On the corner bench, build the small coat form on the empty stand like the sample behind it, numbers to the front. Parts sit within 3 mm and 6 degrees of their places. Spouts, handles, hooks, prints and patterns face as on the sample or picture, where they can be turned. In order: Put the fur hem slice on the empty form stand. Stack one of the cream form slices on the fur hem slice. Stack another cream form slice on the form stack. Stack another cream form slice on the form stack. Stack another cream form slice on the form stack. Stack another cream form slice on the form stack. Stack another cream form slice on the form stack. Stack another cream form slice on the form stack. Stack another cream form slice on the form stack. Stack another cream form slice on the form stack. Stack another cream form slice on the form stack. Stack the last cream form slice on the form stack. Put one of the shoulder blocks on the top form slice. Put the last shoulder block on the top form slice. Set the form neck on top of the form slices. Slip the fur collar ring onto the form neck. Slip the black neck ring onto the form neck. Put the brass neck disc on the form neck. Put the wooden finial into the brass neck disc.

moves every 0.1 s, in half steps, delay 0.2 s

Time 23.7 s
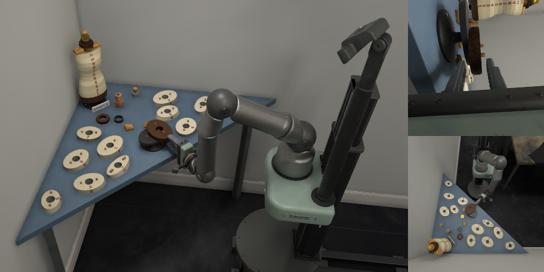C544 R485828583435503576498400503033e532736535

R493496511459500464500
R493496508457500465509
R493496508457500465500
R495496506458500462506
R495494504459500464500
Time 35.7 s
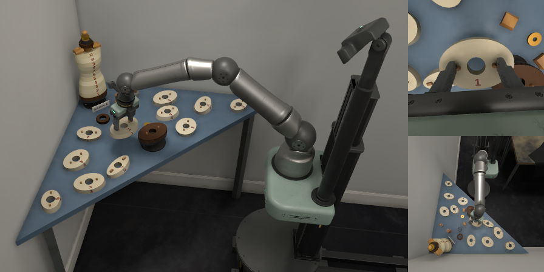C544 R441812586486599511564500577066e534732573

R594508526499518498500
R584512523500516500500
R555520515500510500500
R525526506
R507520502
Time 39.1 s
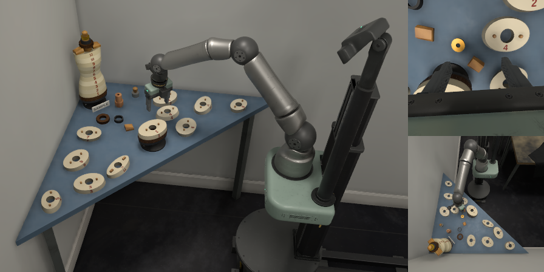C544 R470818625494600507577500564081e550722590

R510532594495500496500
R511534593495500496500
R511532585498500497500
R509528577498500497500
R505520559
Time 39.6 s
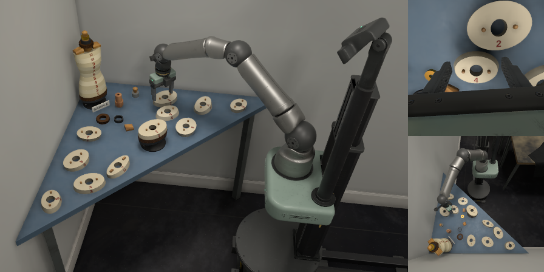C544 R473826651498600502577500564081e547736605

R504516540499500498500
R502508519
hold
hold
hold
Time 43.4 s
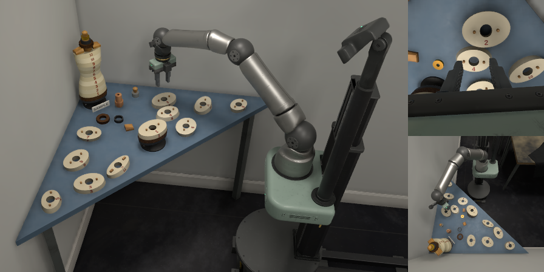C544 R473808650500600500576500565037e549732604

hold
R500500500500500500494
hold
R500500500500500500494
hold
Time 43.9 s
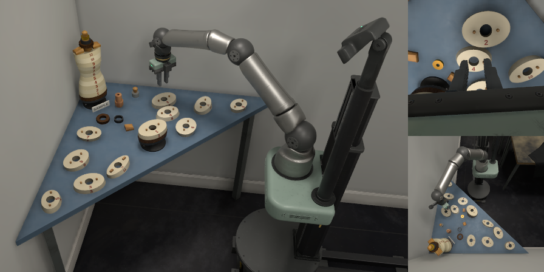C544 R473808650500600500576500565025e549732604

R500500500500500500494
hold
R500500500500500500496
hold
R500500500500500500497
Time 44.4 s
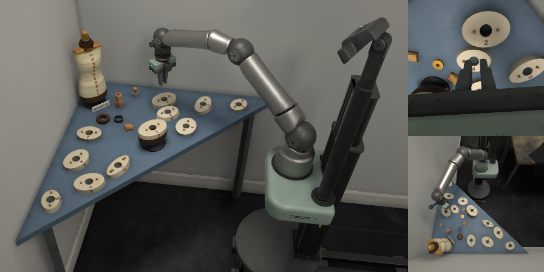C544 R473808650500600500576500565007e549732604

hold
R498502501
R501514507
R501532514
R501550524
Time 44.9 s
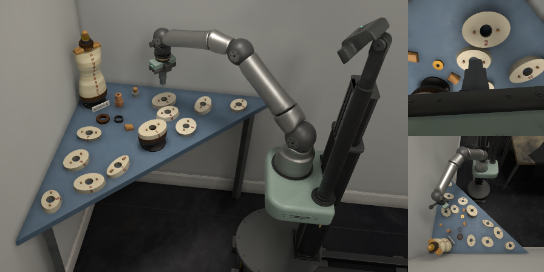C544 R473809651500600500576500565000e549732604

R501564530500502500515
R502568532
R502564529500502500540
R501552524500502500540
R501536517500500500536
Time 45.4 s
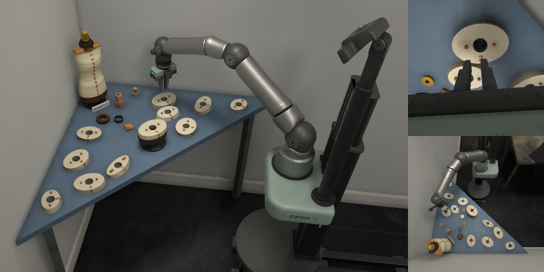C544 R473824658500600500577500564030e546740609

R501518507
R500506503
hold
hold
R500516500
R500532500
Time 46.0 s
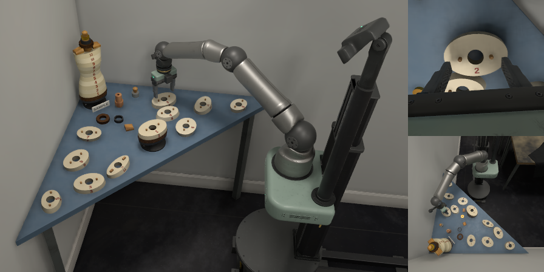C544 R474831661500600500577500564081e545745612

R500538497
R500532497
R500518500
hold
hold
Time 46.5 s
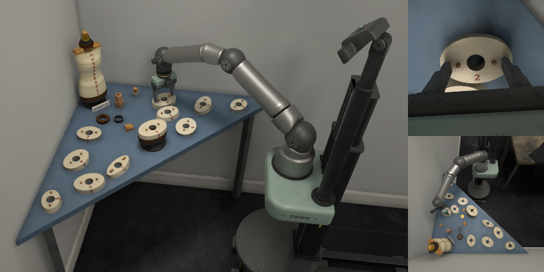C544 R474838660500600500577500564081e544748612

R500502500500500500494
hold
R500502500500500500494
hold
R501502502500500500494
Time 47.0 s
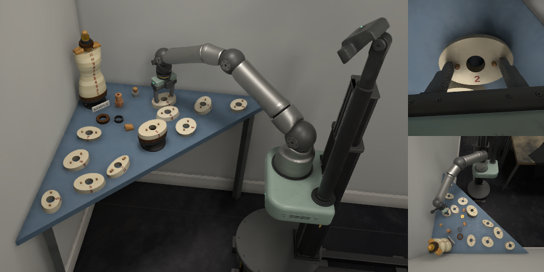C544 R474839661500600500577500564070e543748612

hold
R500502500500500500494
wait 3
R500484500
R499464493
R498450468
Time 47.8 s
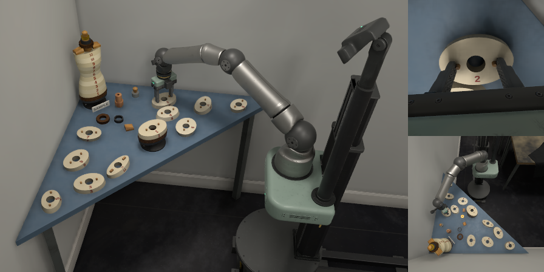C544 R474838661500600500577500564066e543748612

R494450444
R493446427
R492444418
R492444415
R492448415
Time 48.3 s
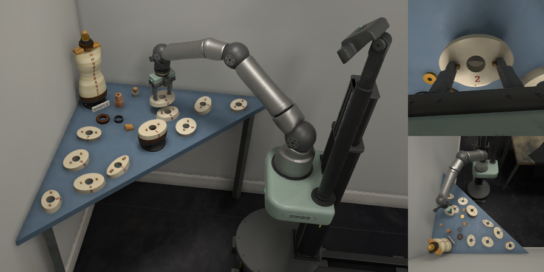C544 R472825647500600500577500564066e546737605

R492452412500498500500e516456459
R493460409
R493470407
R491476403
R489482402
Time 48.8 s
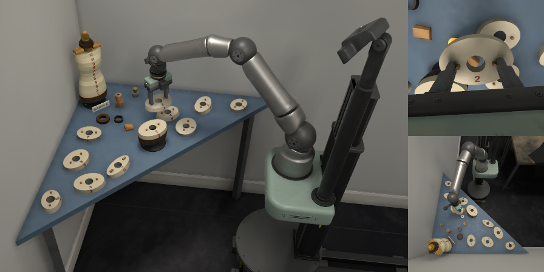C544 R470812623500600501577500564066e549723593

R489488402
R491494411
R494498424499498498500
R498510451
R498520478
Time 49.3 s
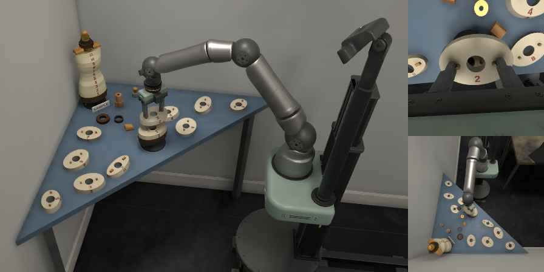C544 R468809597500600501577500564066e550717580

R499516496
hold
R500500500
hold
R500502500
R500510500
R500518500
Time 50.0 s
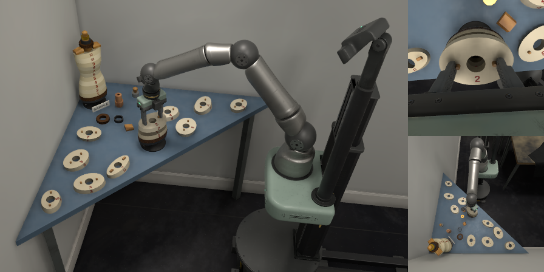C544 R467812592500600500576500565066e549717578

R499522498
R499520498
R500512500501500502500
hold
R500502500500500500500
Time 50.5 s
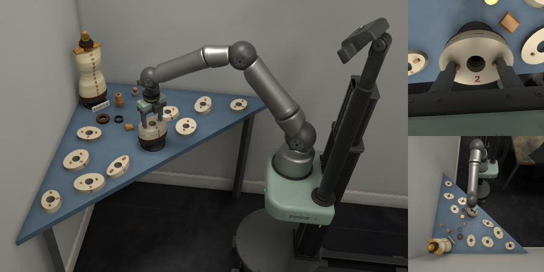C544 R467816592501600500576499565066e548719578

hold
hold
R500500500
R500500500500500500515
hold
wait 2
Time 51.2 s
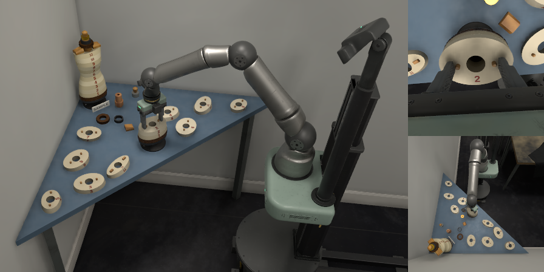C544 R467816592500600500576500565072e548718578

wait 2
R500480500
R495462496500498500500
R481466479500492503500
R465486459501484504500
R449500438502478506500
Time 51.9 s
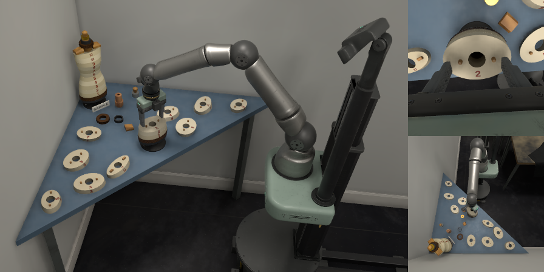C544 R466811591499600500575500566081e549717578

R437508425502474509494
R433516420503472510500
R433520420503470510494
R434526422503470510500e460538478
R434532425504470512494e459542476
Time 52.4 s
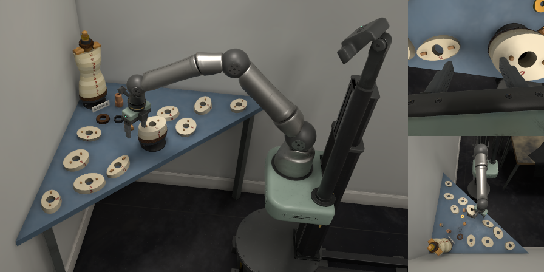C544 R451813572492600501558503581069e542722572

R437536425504472512500e458546469
R437536422506472511494e457554465
R435536424506472511500e458560462
R437536425506472511494
R442534431506474508500
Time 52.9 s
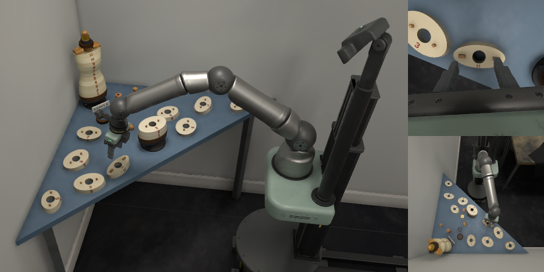C544 R433822551482598502532504595057e530735564

R446530438506476508494
R459524454506482508500
R471516467502488506494
R485508484
R496502495501498502494
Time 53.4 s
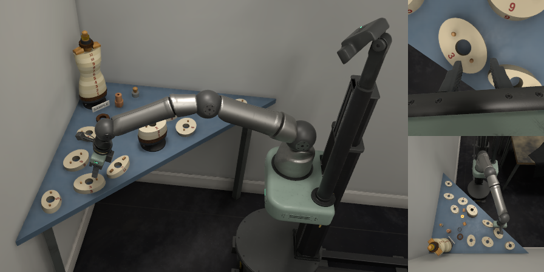C544 R419830535475597503511500599039e520753552

R500498500
R500500500500500500494
hold
R500502500500500500496
R500516500
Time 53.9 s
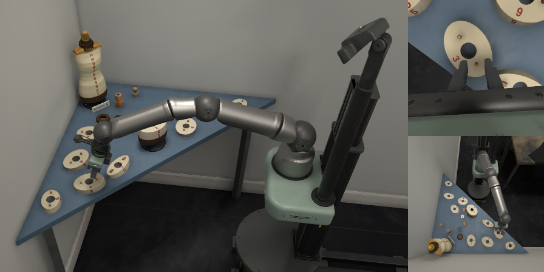C544 R418830533474597503509500600027e519756551

R501532502
R501538502
R500532500
R500518500
R500506500
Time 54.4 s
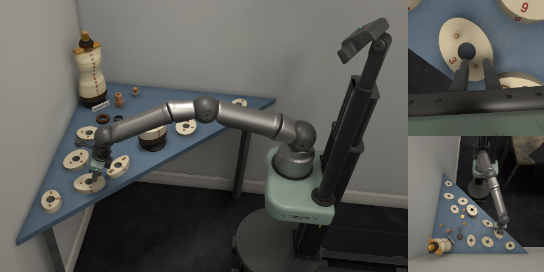C544 R418837533474597503509500600023e519758551

hold
hold
R500502500500500500477
hold
hold
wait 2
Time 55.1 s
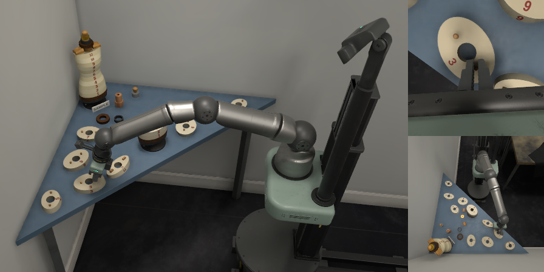C544 R418838533474596503509500600006e519759551

hold
R500482500
R502460503
R507434509500496500500
R515422516499494498500
R519408521499492498500
R520404522500490500500
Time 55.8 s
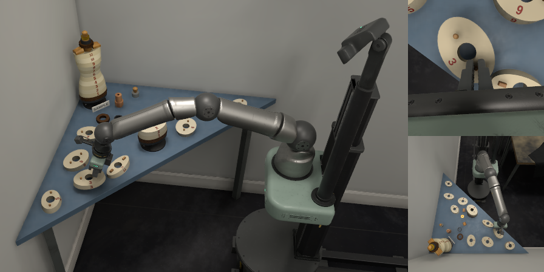C544 R418830534474596502508500600006e520754552

R522408526500492500500
R527416532500492500500
R534432540500490500500
R540446545500490500500
R547462554500492500500
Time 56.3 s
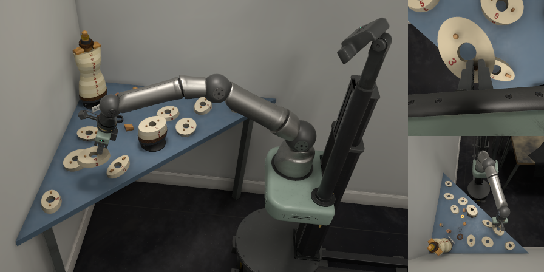C544 R424805541474596500500500600006e528738558

R551476562500492500500e548448549
R558492569499492498500
R563504575500492497500
R566510578500490500500
R566512578500490500500
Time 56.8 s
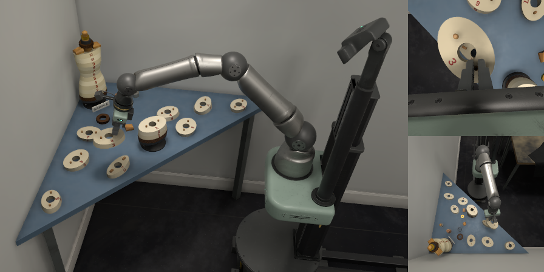C544 R438796557474596498491500600006e542722570

R566512578500492500500
R566512578500492500500
R567512580500492500500
R566512578500492500500
R560512570500492500500
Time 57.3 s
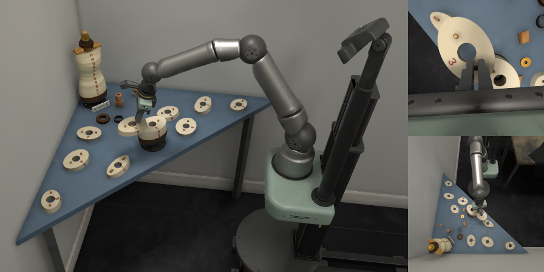C544 R456799579474596495483500599006e557712581

R552514561500492500500
R532522538
R514526517
R504518505
hold
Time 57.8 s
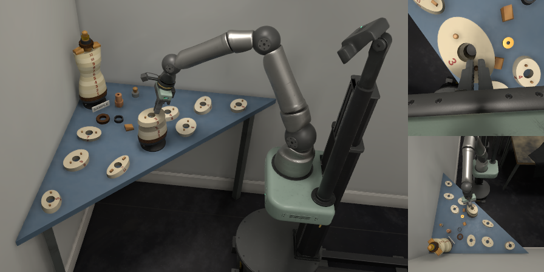C544 R471804596474596493476500597006e568708588

hold
hold
R499510498
R499518498
R500522500
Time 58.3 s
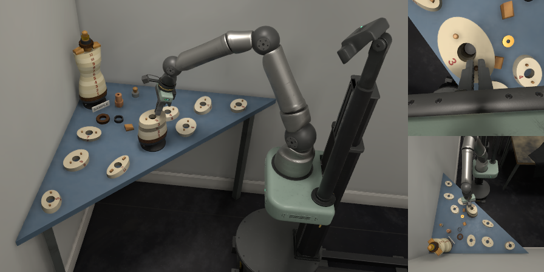C544 R472806597474596494476500597006e567709589

R500520500
R498514501
hold
hold
R500500500
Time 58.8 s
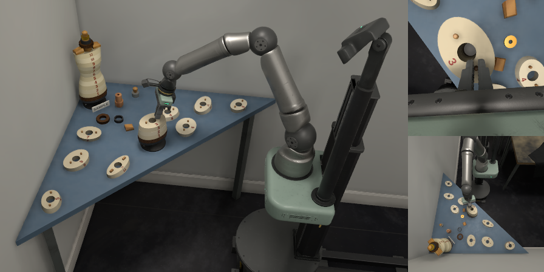C544 R471811597474596494476500597006e565710590

R500500500500502500516
hold
hold
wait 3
R500480500e508496504
R501462504499502498500
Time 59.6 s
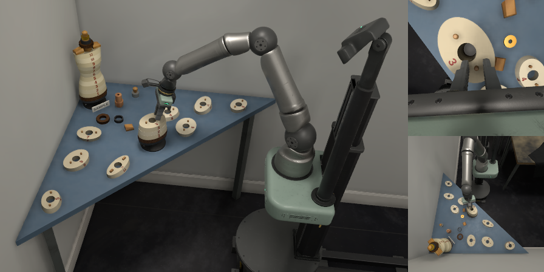C544 R471811597474596494477500597022e565710589

R506466524498512497500
R506482543497524492500
R510494568493538488500
R513502581492548486512
R516510586492554486500
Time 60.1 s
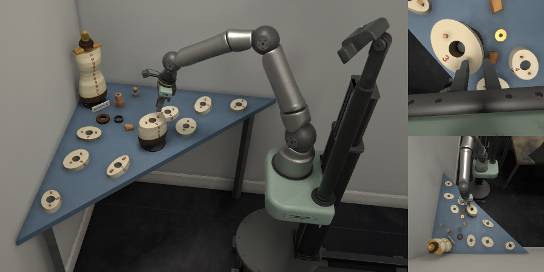C544 R473804604477597495490503599022e567709590

R514520580495554486530
R512534574495554486500
R512546564495554486521
R511560557497554487500
R510568548500552487505
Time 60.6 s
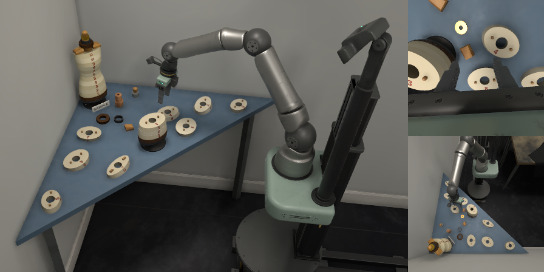C544 R476810626488599497541508591070e561715595

R508570542501548489500
R505564536501544492500
R505550526502534493500
R504534518501522494500
R503518510500512497500
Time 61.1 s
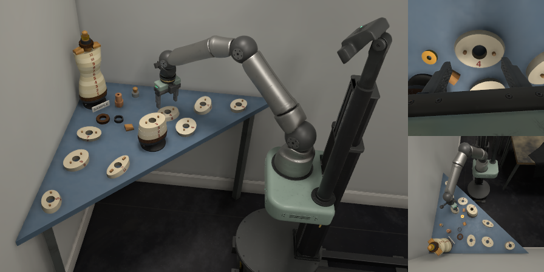C544 R479828638498600499578502562081e551726599

hold
hold
hold
R502516496500502500500
R502532493
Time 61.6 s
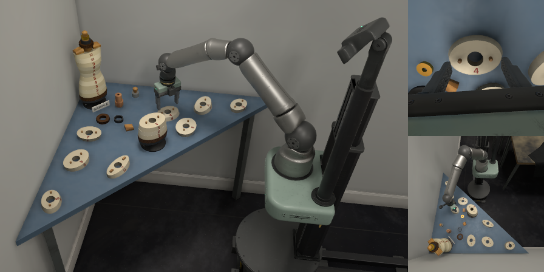C544 R479831639500600500583500556081e548729600

R501536494500502500500
R500532497
R500520500
R500506500
hold
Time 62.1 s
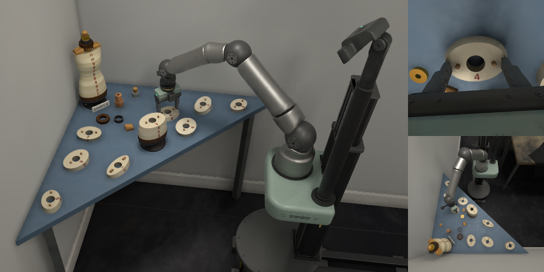C544 R480839638500600500584500555081e547732601

hold
R500502500500500500494
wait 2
R500502500500500500494
hold
R500502500500500500494
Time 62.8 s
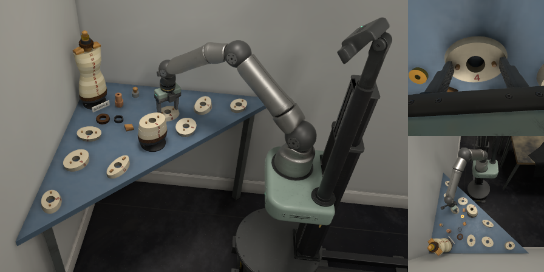C544 R479839638500600500584500555075e546732601

hold
R500502500500500500494
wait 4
R499480498
R498456494e518480496
R496430482500498500500e521468488
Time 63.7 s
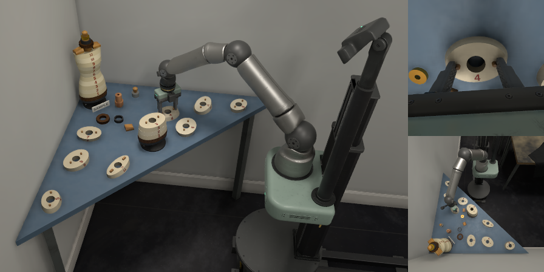C544 R480839638500600500584500555066e546732601

R493418472500496500500
R489406460500494500500
R490402457500494500500
R487406454500494500500
R487418447499494498500
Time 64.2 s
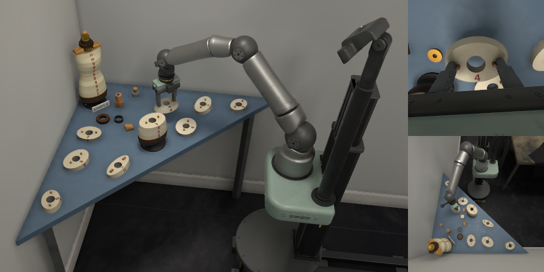C544 R478820632500600500582500557066e552723596

R482434435499494498500
R479452425500494500500
R475474413500496500500
R475490406500496500500
R475498406500494500500
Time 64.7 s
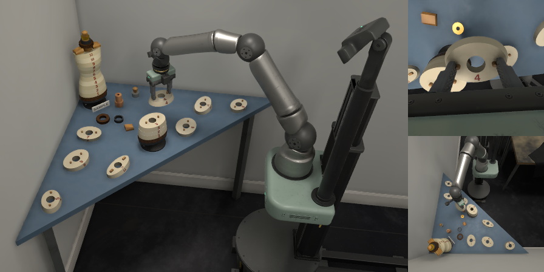C544 R474799616500600500579500562066e555715586

R478504413
R486518443500498500500
R493526475
R498518494
hold
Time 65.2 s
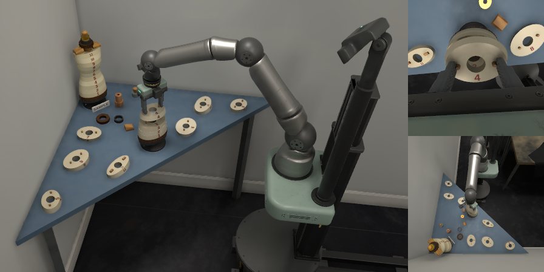C544 R468799593500600501576499564066e553714576

hold
hold
R499510498
R499520498
R498524501
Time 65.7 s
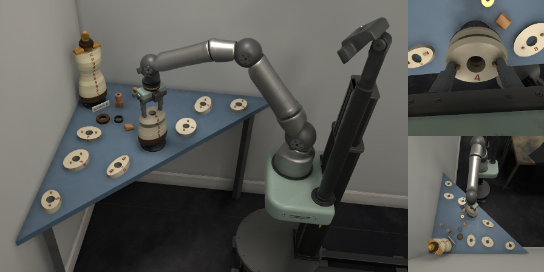C544 R467802592500600500576500565066e552714576

R500520500
R500512500
R500504500
hold
hold
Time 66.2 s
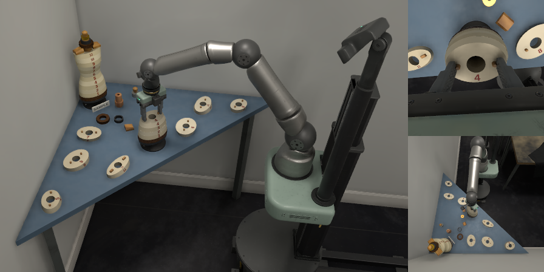C544 R467806592500600500576500565066e550716577

R500500500
R500500500500500500515
hold
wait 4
R500480500
R497462500500496500500
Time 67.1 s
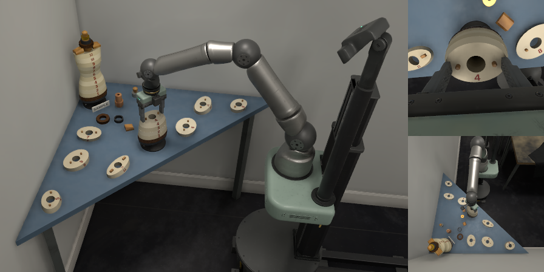C544 R467806592500600500576500565081e551716577

R487468490501484504500
R476486478500472510500
R465498469503458513500
R460504465504450515494e495506506
R455508462505446516500
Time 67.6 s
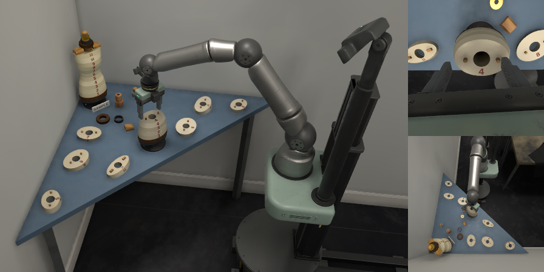C544 R464800590496600500568502573081e552714576

R455510464508446517494
R455510459508446517494
R456508460511446517494
R456508463514446517494
R456510460514448517494
